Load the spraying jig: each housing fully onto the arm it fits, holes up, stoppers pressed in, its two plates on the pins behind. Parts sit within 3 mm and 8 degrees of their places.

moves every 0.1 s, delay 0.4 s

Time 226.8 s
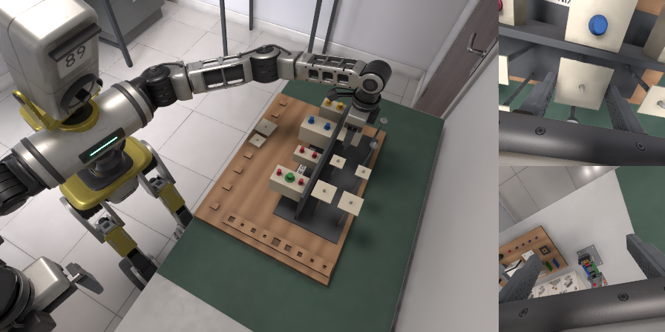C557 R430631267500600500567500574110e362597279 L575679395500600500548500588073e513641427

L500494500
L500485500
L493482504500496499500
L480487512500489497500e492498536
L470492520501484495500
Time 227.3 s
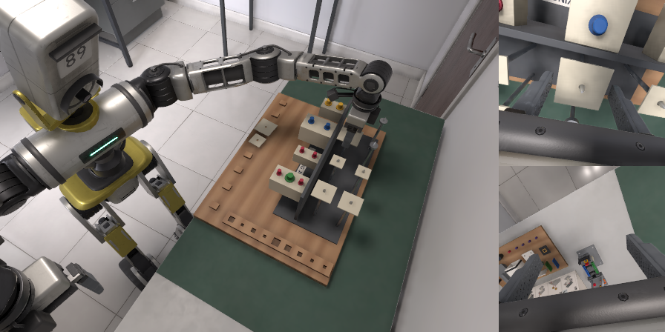C557 R430631267500600500567500574110e362597279 L575678395500600500548500588073e513641427

L461494526501479495500
L455494528501475494500
L450495531501472494500
L447497533502470493500
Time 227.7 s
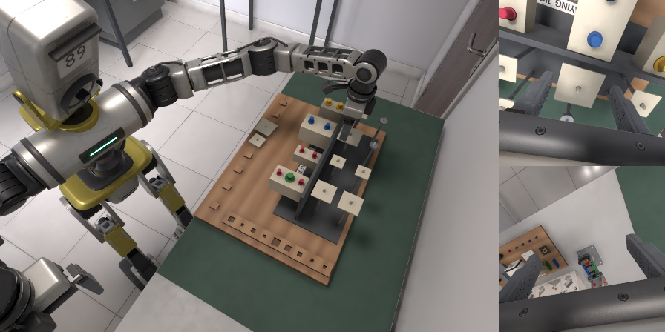C557 R430630267500600500567500574110e362596279 L567672399504600501536497593073e510640439

L448507533502469493500
L450518532502469493500
L456532529502469494500e463514533
Re501502500 L463543524501470493500e466514528
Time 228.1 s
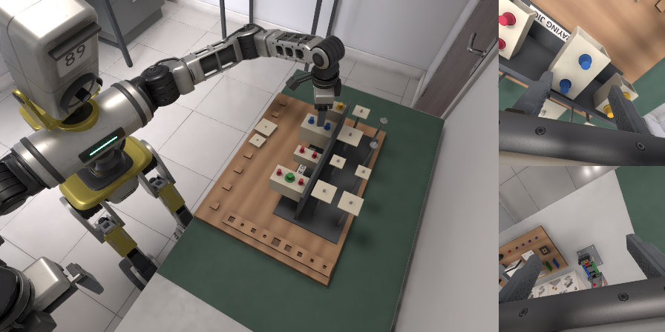C557 R430631267500600500567500574110e362596279 L547670412513599507496494600073e498645460

L469550520501470493500e468511522
L473551518501471493500e473505516
L477547516502474495500e480501512
L481540512501479495500e487499506
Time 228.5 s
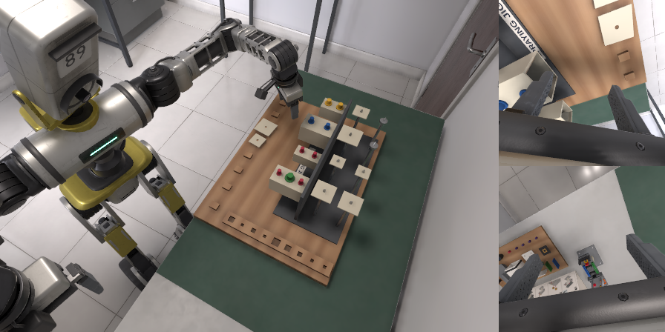C557 R430631267500600500567500574110e362597279 L528683424519597517452494587073e483650475

L487531508500486497500e492500503
L492522505500493498500
L497512502
L499504500500499500500
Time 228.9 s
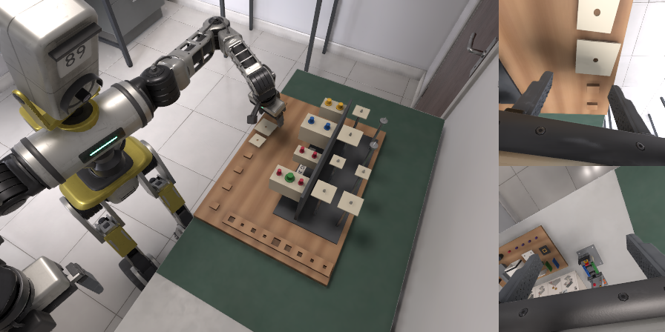C557 R430630267500600500567500574110e362597279 L518703431520594526422499563073e474651481

hold
hold
L501508500
L501515500
